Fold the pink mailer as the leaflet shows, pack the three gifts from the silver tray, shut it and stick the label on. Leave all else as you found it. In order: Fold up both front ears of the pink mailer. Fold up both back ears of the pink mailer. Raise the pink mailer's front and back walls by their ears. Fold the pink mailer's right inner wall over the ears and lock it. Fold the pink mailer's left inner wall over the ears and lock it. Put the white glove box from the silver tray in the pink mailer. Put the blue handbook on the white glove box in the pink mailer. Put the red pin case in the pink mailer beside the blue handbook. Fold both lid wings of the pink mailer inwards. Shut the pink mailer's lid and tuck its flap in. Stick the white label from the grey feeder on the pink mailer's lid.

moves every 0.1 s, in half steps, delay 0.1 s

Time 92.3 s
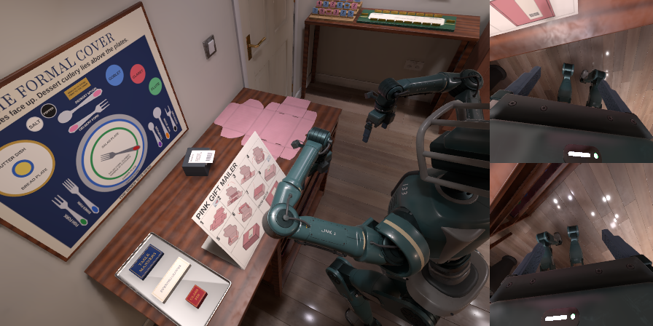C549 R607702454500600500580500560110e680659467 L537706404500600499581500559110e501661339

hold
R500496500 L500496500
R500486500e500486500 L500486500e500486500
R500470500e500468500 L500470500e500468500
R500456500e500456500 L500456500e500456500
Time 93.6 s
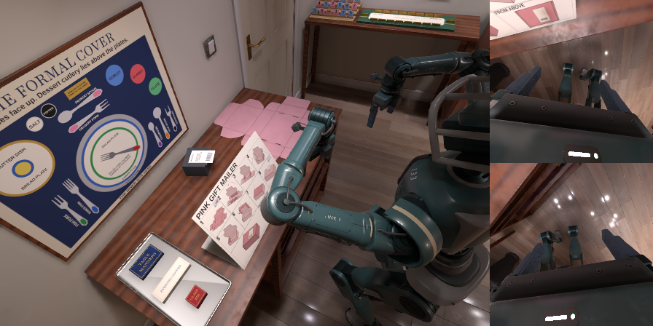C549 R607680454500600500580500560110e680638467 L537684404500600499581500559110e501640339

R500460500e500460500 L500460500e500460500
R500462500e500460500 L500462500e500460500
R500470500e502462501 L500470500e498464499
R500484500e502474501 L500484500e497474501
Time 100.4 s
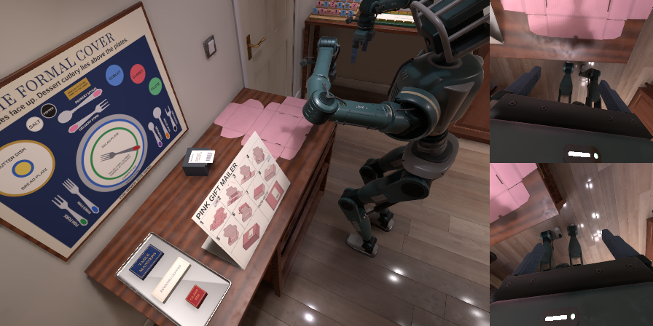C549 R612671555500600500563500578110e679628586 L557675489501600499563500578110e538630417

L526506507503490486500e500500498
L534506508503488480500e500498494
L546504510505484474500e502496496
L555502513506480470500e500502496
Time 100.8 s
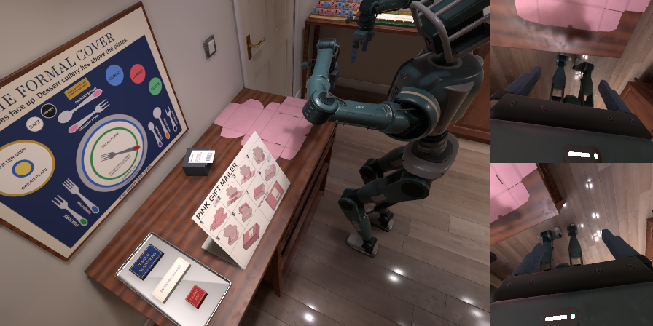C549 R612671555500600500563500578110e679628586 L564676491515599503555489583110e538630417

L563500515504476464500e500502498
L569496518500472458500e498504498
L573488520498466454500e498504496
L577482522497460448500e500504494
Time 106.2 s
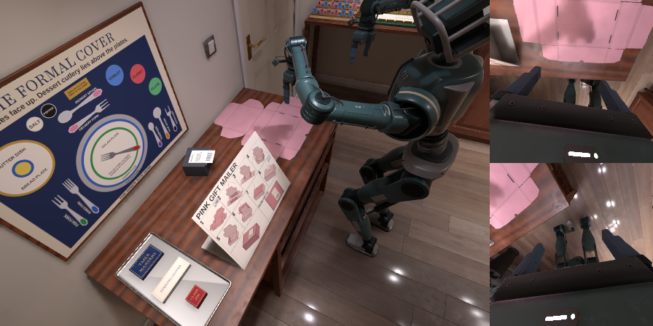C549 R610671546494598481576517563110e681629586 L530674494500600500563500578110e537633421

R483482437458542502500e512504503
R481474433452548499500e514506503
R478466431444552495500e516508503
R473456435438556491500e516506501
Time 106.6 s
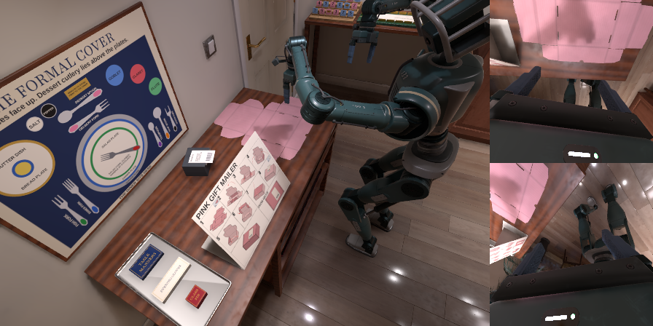C549 R606667532483588455591532528110e684630587 L530674494500600500563500578110e537633421

R469444438433560484500e520508503
R467432444425564480500e520508501
R462424456419566474500e522508501
R459416472414566467500e524510501
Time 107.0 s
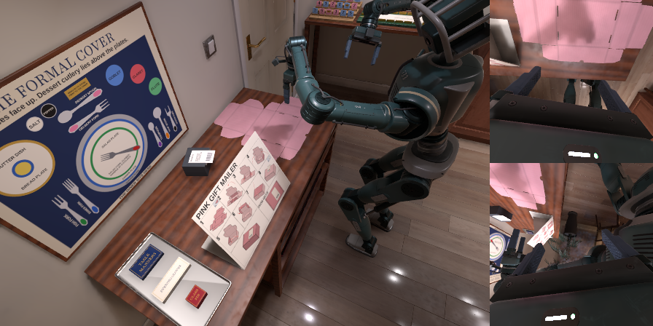C549 R599655519465561428594519471110e688631587 L530674494500600500563500578110e537633421

R455412488406566461500e524510501
R451410509400566455500
R448414531394564450500
R449426551389562448500
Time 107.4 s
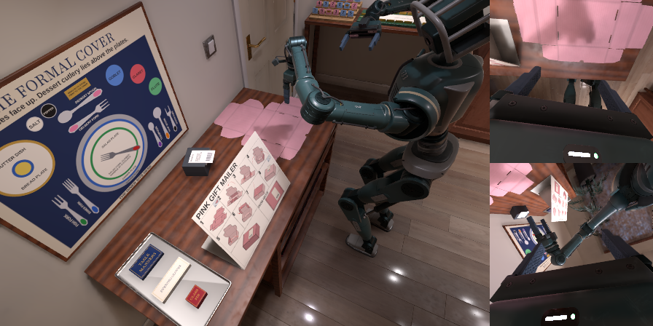C549 R590636518440522423566459437110e693633587 L530674494500600500563500578110e537633421

R450440572385560448500
R455454592381558446500
R460474608377556448500
R466494622372558451500
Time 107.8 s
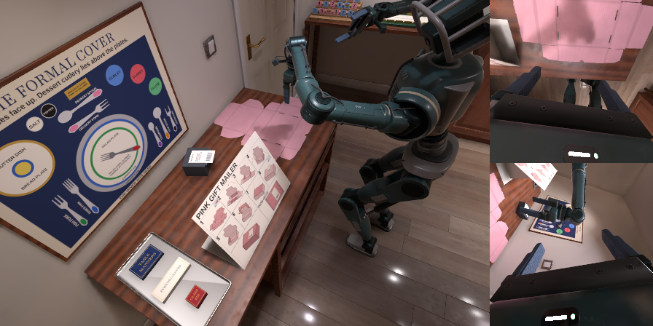C549 R580625534414495449517403481110e698635587 L530674494500600500563500578110e537633421

R471510629376560457500
R475514631386560464500e502502500
R475508627401560471500
R476496615417560478500
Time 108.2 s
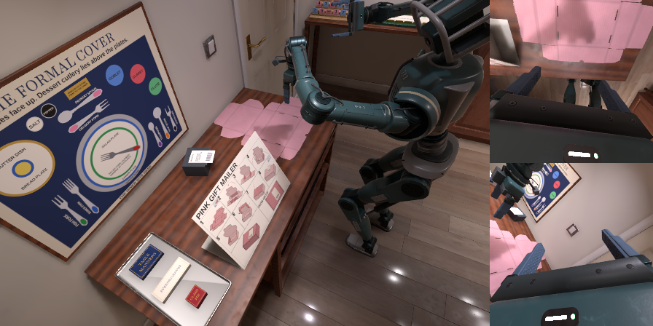C549 R574626561400498494498421561110e699636587 L530674494500600500563500578110e537633421

R479490595429556478500e456478502
R482486573437550479500e446478501
R489494552443544477500e444474497
R496502530445538475500e446476495
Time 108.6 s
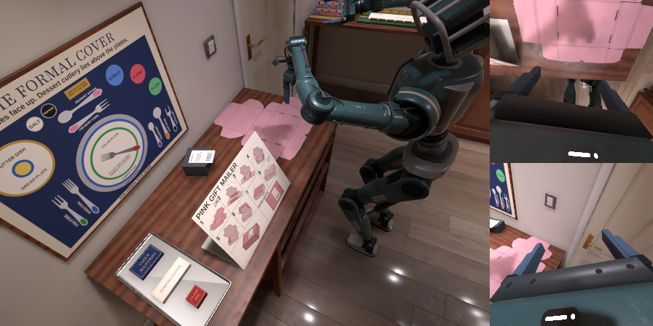C549 R569624579406521528518459590110e689631587 L530674494500600500563500578110e537633421

R505516512445532471500e448478493
R512540503448528465500e452488496
R522566499450526457500e458494496
R534588498452526451500
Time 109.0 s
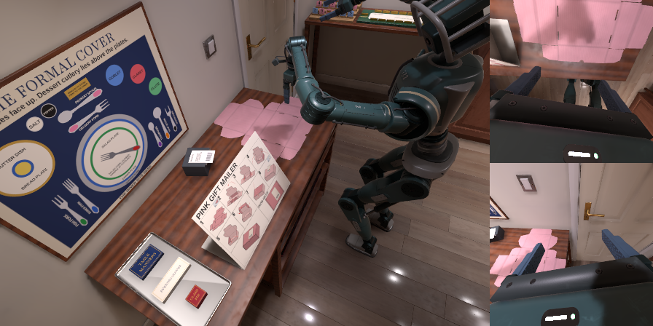C549 R571630582422553533533490594110e679628586 L530674494500600500563500578110e537633421

R546604498455526448500
R554612499459524446500
R562610499463522446500
R564600495467520448500
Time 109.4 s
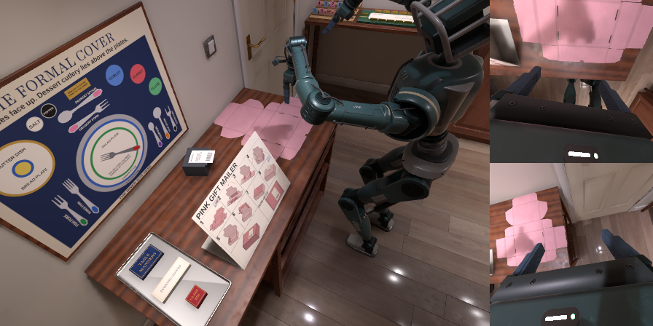C549 R581652582454586522549503587110e674630586 L530674494500600500563500578110e537633421

R564586493470516452500e492512504
R558568493476514459500e494506502
R550552495482512465500
R540540494485508471500
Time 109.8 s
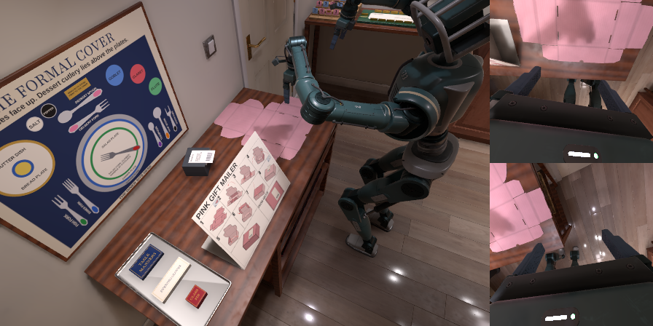C549 R594669580487599507560502580110e673632587 L530674494500600500563500578110e537633421

R530526496489506479500
R518514497493504490500
R508506498496502496500
hold
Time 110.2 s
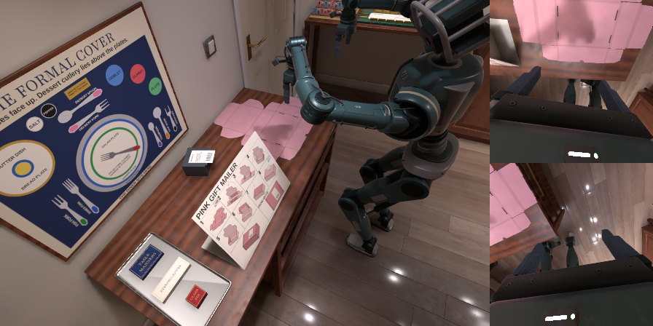C549 R599674579500600500563500578110e672634587 L530674494500600500563500578110e537633421

hold
E499500
E486504
E458514
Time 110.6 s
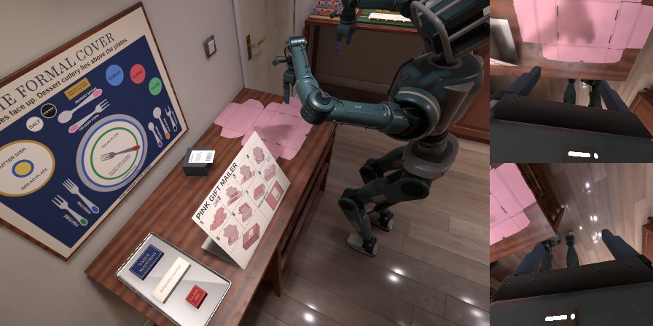C549 R599674579500600500563500578110e672634587 L530674494500600500563500578110e537633421

E425525
E398534
E387537
E397534
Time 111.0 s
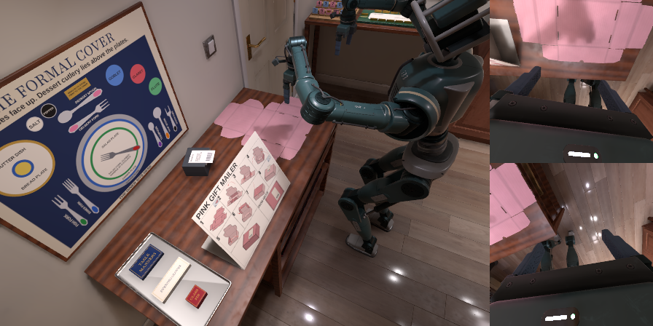C549 R599674579500600500563500578110e672634587 L530674494500600500563500578110e537633421

E426525
hold
hold
hold
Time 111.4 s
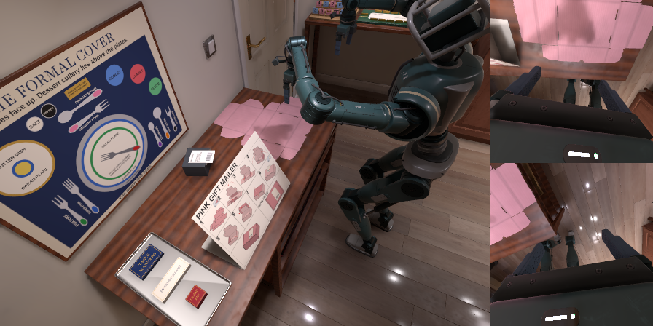C549 R599674579500600500563500578110e672634587 L530674494500600500563500578110e537633421

hold
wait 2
R498504497500500500460 L498504497500500500460
R480526484500498500460 L490524480500498500460
R460552469502494499460 L481550460500494500460
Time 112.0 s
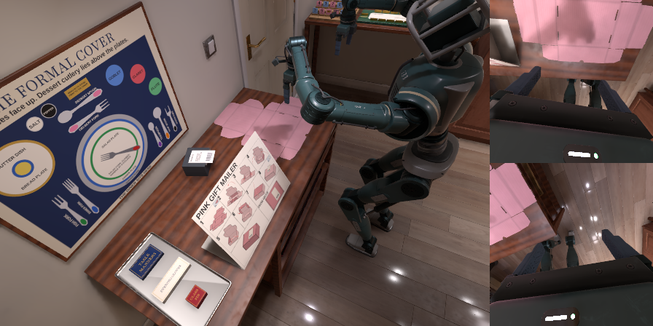C549 R599674579500600500563500578102e671635587 L529674493500600500563500578104e536634419

R444574455502492499460 L471576440500492500460
R436586449500490500460e436522489 L466590429502490499460
R431592445500490500460 L464594426502490499460
R430594443501490502460 L463596424500490500460
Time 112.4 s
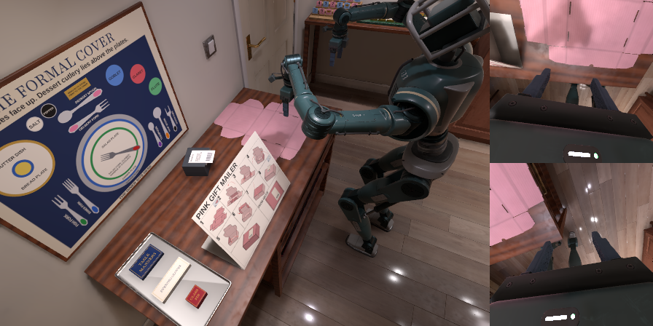C549 R587690570501600500558500582066e657639585 L523690481500600501558499581068e537644405

R430596443501490502460 L464596423498490501460e516534437
R432592447501490502460 L465596425500490500460
R435592447500490500460 L466594429500490500460
R438592449500490500465e431542459 L468594433500490500464
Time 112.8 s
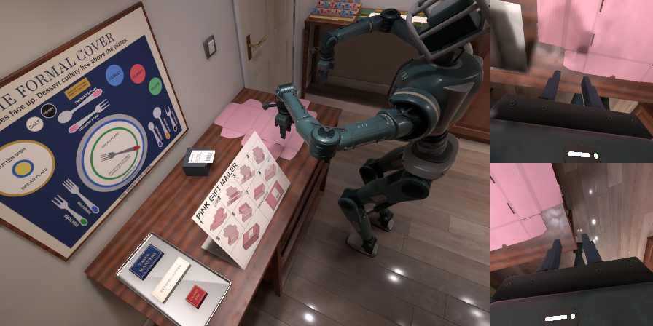C549 R572710558500600501552499585030e641649579 L516711465500600501552499585032e540651393

R450594461501492502500 L476592449500492500500
R465592472 L485588467
R481586486498498501500 L493582486
R493576493 L498574497
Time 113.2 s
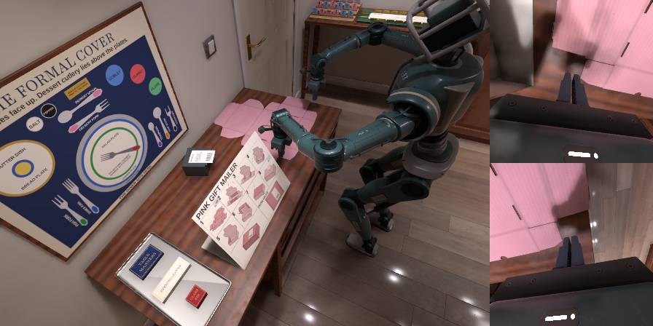C549 R563729550500600501548499588000e632659572 L511730455501600501548499588000e542657389

R498554497 L501554502
R499534498501500502500 L501534502
R499520498 L499518503
R499514498 L502514503
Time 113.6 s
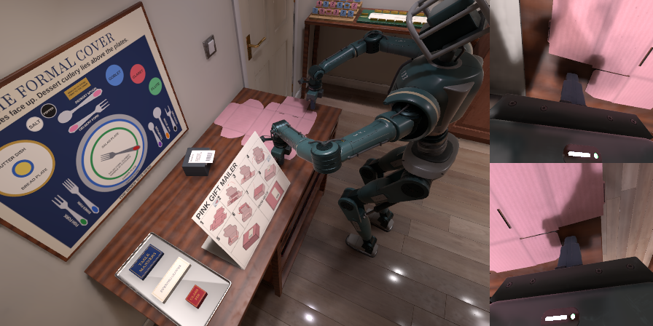C549 R562740549500600500548500588000e631664571 L511740456500600500548499588000e541659391

R499510498 L501508502500498500500
hold
hold
R492504495 L506504520
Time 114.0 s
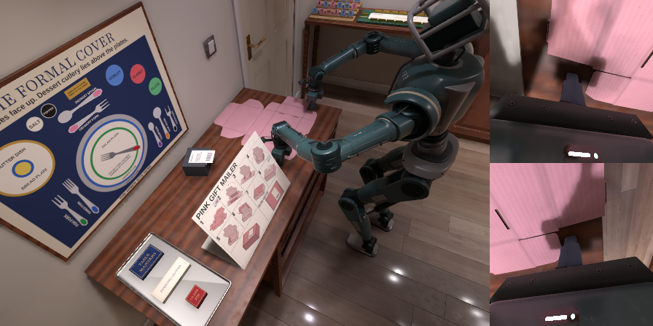C549 R562740549500600501548500588000e631665571 L511740456500600500548500588000e541659392

R487500492e488494489 L510502534e486494523
R483502485 L515502541
R486502483 L515504533
R490504485 L510504520
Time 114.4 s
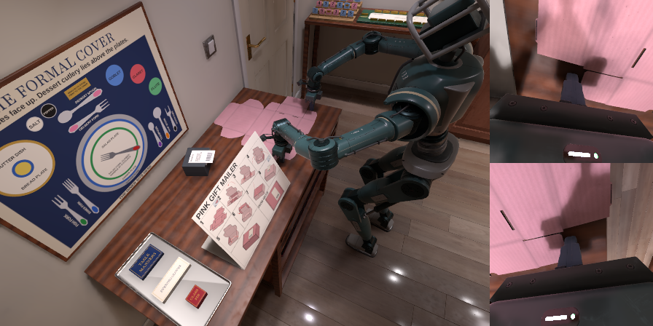C549 R560740547500600501548499588000e628664568 L513740461500600500547500588000e539659396

hold
hold
R503504491 L512504507
R514502488 L521504503
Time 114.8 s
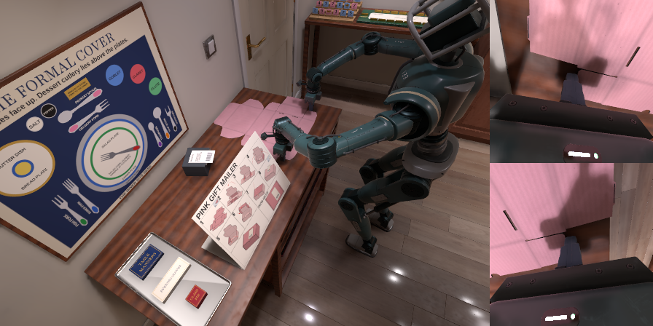C549 R560740547500600501548499588000e628664568 L514740462500600499547501588000e539659396

R532502484 L540504500
R548502483 L557504496
R561502480 L572504494
R568504477 L578504492
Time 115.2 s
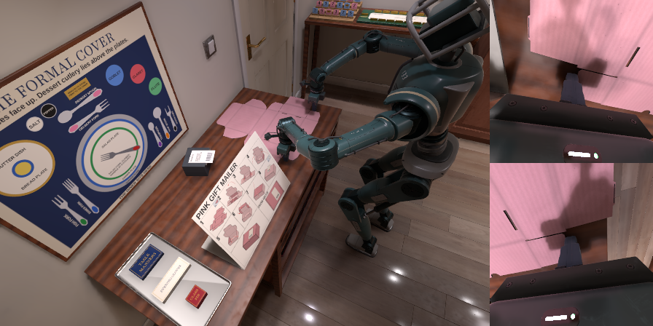C549 R567740545500600502548499588000e634663574 L520740460499600500547501588000e540659392

R573504476e539490530 L583504491
R575504475e540490529 L583504491
R568504477e534492523 L578504492
R560504478 L568504494
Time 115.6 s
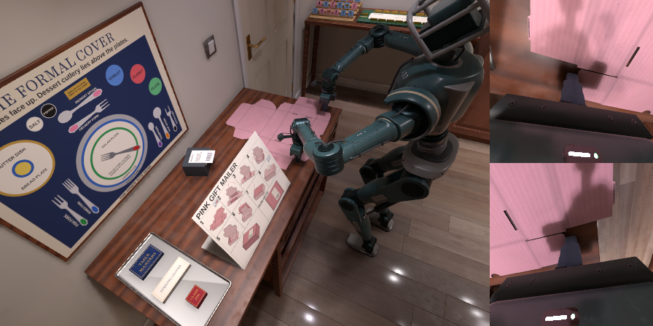C549 R581740542499600502548499588000e642660580 L535740457498600500547501588000e543659387

R544504483 L554504498
R529504486 L537504502
R516504487 L524504504
hold
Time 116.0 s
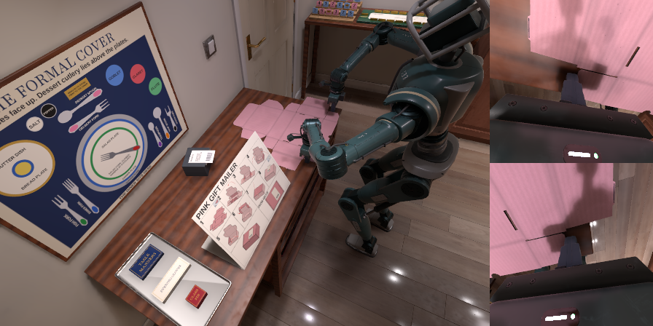C549 R588740541499600502548499588000e646660582 L542740456499600500547501588000e544659385

hold
hold
R499504491 L506498506
R496504493 L503490508
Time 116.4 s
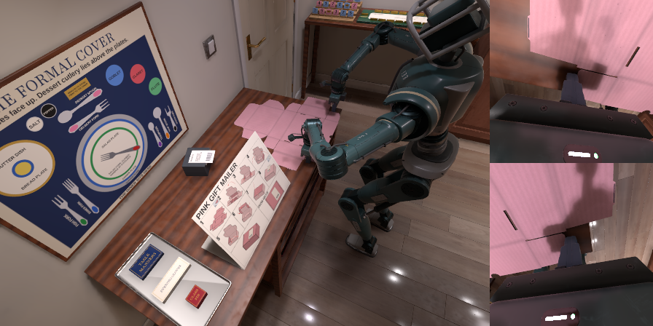C549 R589740541500600502548498588000e646660582 L543740455499600499547501588000e544659385

L502474511
L506458517
L513448527
L520446537e485482521
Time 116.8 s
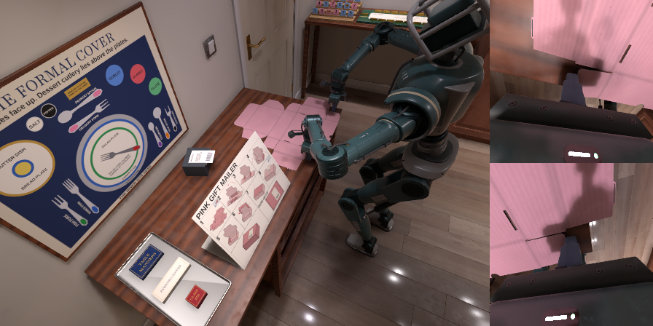C549 R589740541500600502548498588000e645660582 L544733457500600499547501588000e544658385

L526454550e481482536
L530470557e476486551
L531494563
L529508560
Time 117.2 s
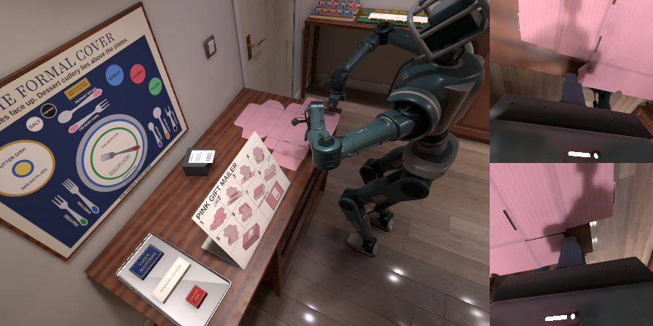C549 R589740541500600501548499588000e645660582 L549726468500600500548500588000e539655395

L529522555
L527536549
L521546539
L514548529
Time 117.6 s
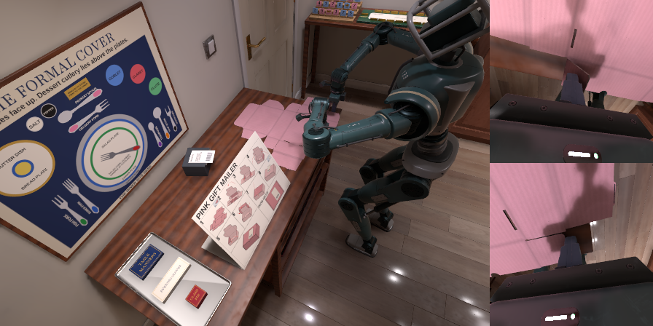C549 R589740541500600501548499588000e645660582 L555733478501600500548500588000e535658408

L509544518
L504536509
R497504495 L501520502
R496502491
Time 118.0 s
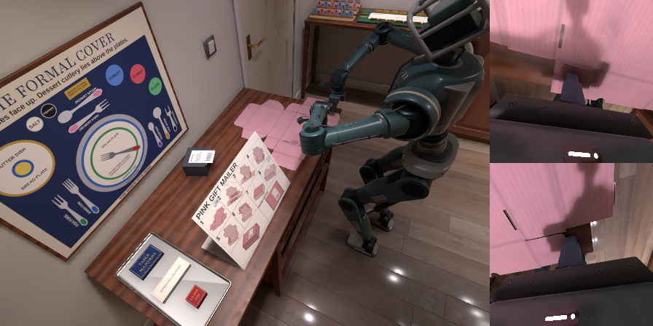C549 R589740540500600501548499588000e645660582 L556738480500600500547500588000e534661412

R496496491 L500512500
R496488491
R494472487
R491460482
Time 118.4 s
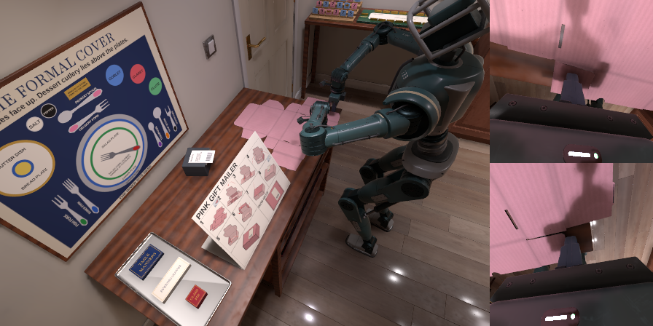C549 R588738540501600502548498588000e645659581 L556738480500600500547500588000e534661412

R484450472
R479446461
R472454449
R467470443e462482475
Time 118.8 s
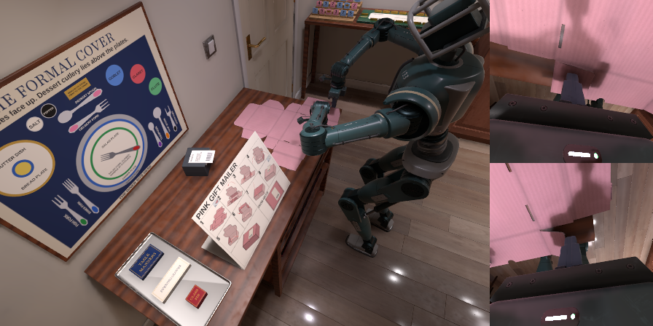C549 R586727535501600502548498588000e641654579 L556738480500600500547500588000e534661412

R467494438 Le499498506
R468508447
R473522451
R473536455
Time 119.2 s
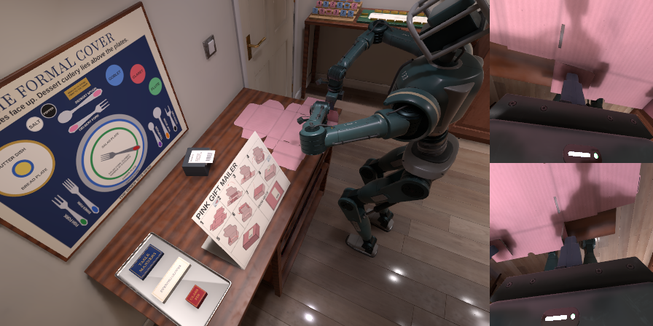C549 R579728523500600501548499588000e632654572 L556738480500600500547499588000e534660412

R478546462
R483550470 L500510500
R490542480 L499496498
R495530492 L498480497
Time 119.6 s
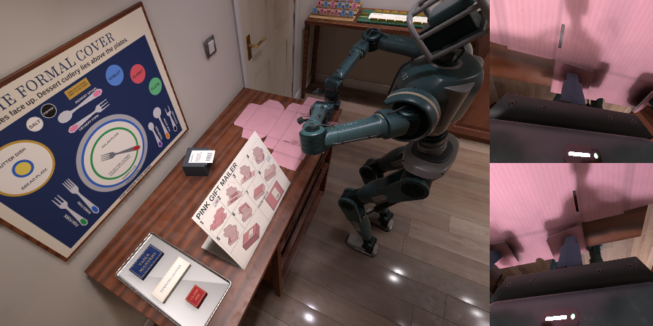C549 R576737516500600501548499588000e626661567 L556738480501600500547499588000e534660412

R497516499 L498478497
hold
hold
hold
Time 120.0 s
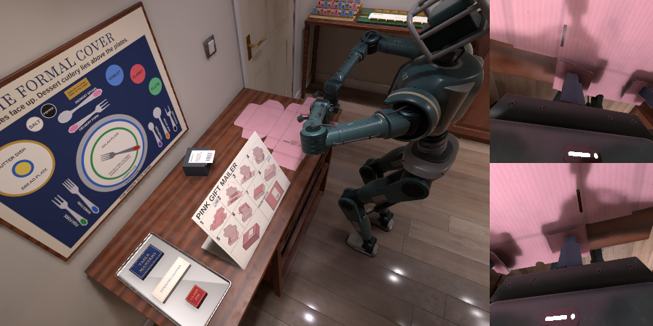C549 R575738516500600500548500588000e626662567 L556735480501600500547499588000e534659411

hold
R501486504 L495482492
R504466509 L489462483
R514444525 L483452470
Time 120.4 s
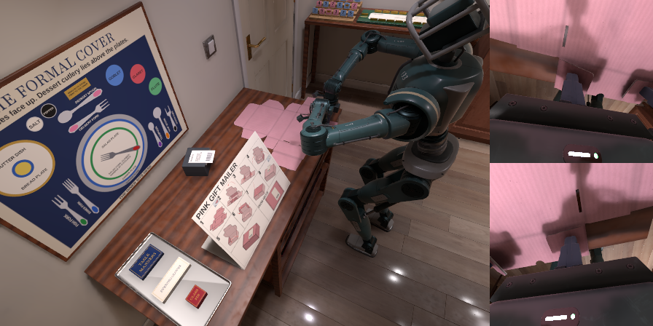C549 R576735517500600500548500588000e627660568 L555732478501600500547499588000e535657408

R518436543e533456533 L474454460e508492471
R504446572e522470519 L442462462e517482446
R485462594e541476533 L410476468
R467484603e530496524 L394492481
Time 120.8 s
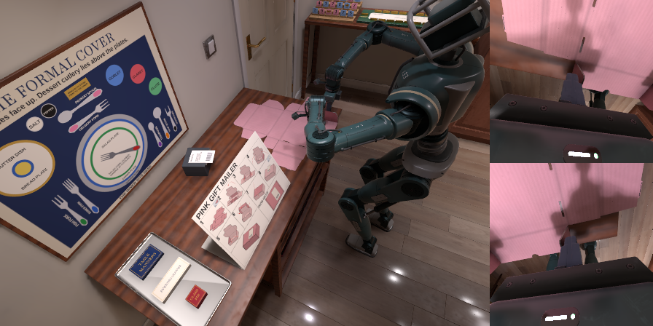C549 R576724530500600501548499588000e634653574 L543724471501600501547499588000e538654397

R452496598e510502508 L396504494
R439512593 L392516506
R430524586 L392526513
R426534584 L392532518
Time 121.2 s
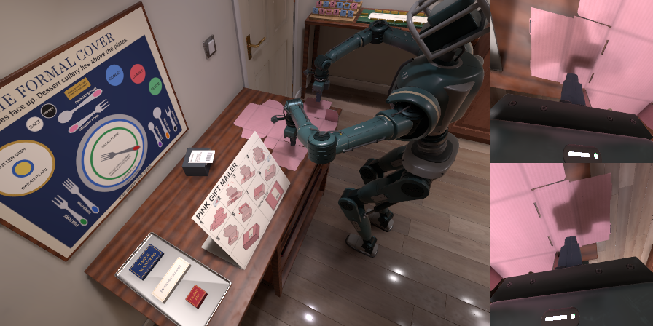C549 R564725550500600500548500588000e634656574 L521726471501600500547499588000e537655400

R424536578 L399534521
R433540563 L413538521e485512558
R442542550 L426542522
R453544538 L444544520
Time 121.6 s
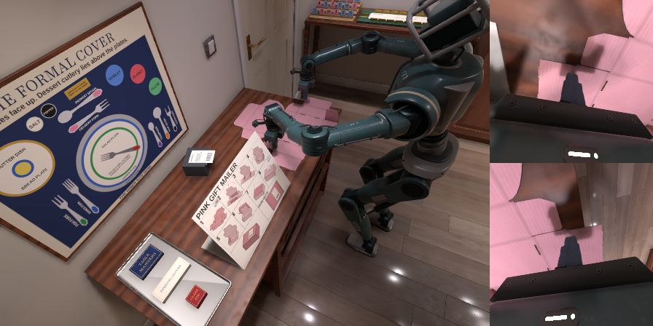C549 R550733564500600500548500588000e624664563 L502734475501600500547499588000e534658411

R470540517 L469542515
R485532495 L493532512
R489520483 L508518516
R490510480 L512508518
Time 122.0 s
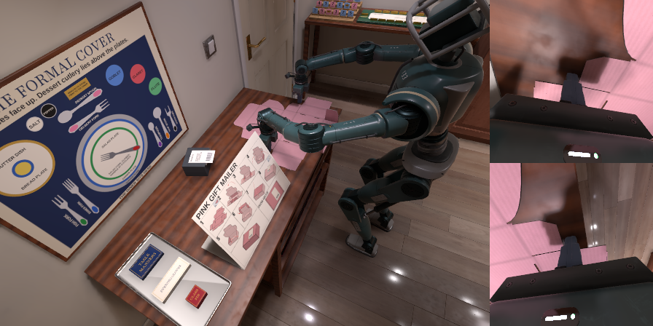C549 R546740565500600500548500588000e619669555 L499741478501600500547499588000e534662416

R493504486501500502500
L504504507
hold
hold
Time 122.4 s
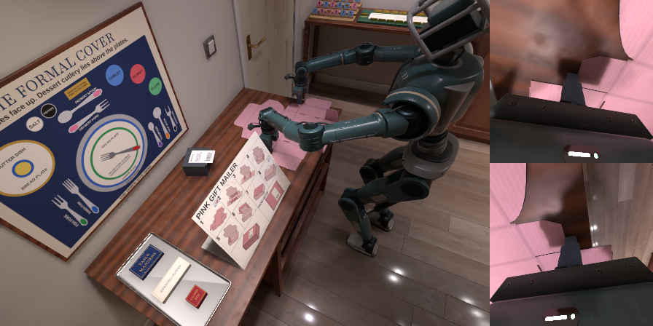C549 R545740564500600501548499588000e618669555 L499741479500600500547500588000e534662417

R495496492 L500504507502502499500
R492486488 L498504508
R490472485498500501500
R487460480497500499500
R483452470e488468489
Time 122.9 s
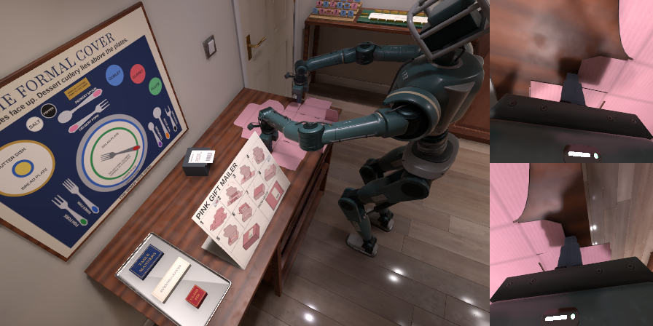C549 R545736564500600502548498588000e618667555 L499741479500600499548500588000e534662418

R479448461 L501504509
R473456448
R468470440498500504500
R465494435500500507500
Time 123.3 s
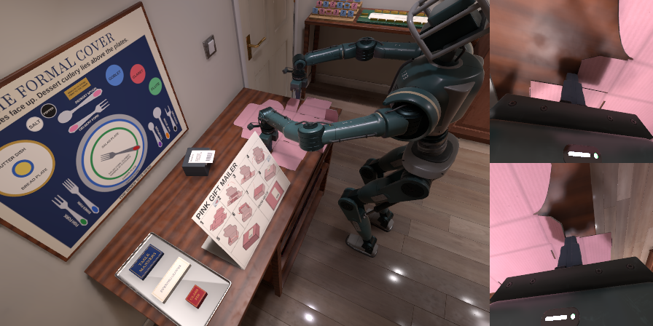C549 R541726557500600501548499588000e614661550 L499741480500600500548500588000e534662418

R467508443503500508500
R470524446504500509500
R471536452507500510500
R477546460507500510500
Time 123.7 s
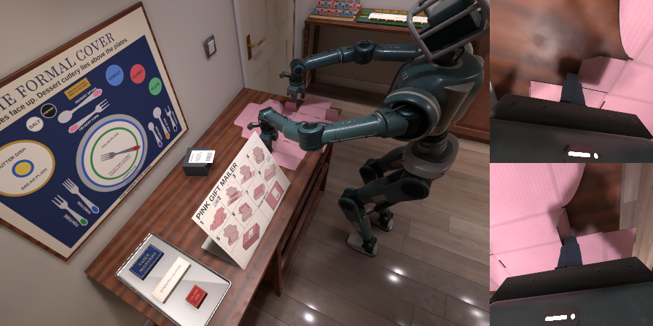C549 R534728545494600504548500588000e612663544 L499741480500600500548500588000e534662418

R483548473504500509500
R490544485502500506500
R496534493503500505500
R498520497 L502502506
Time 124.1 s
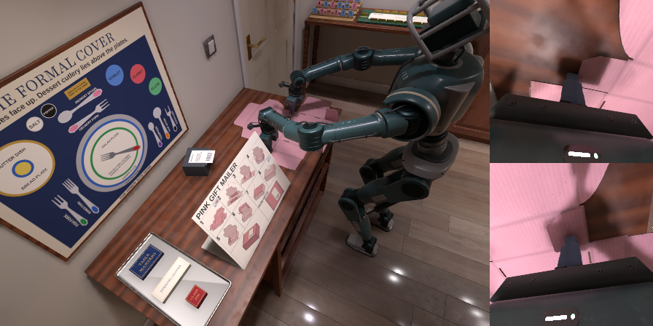C549 R531737539489599507548500587000e611668541 L499741480500600500548500588000e534662418

L504500509
L504496509
L504488509
R499510498 L506472513
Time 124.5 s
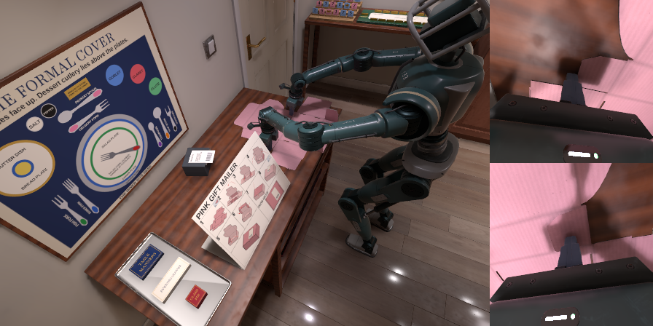C549 R531738539488599508548499587000e611668541 L499740480500600500548500588000e534662418

L508458516
L515450526
L518450536e497472514
L526456547
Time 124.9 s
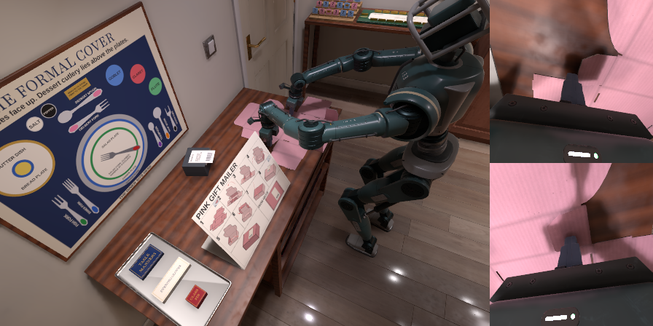C549 R531738540488599508548499587000e611668541 L500731483499600500548501588000e533657419

L532470556
L535492561
L529512555
L526526550
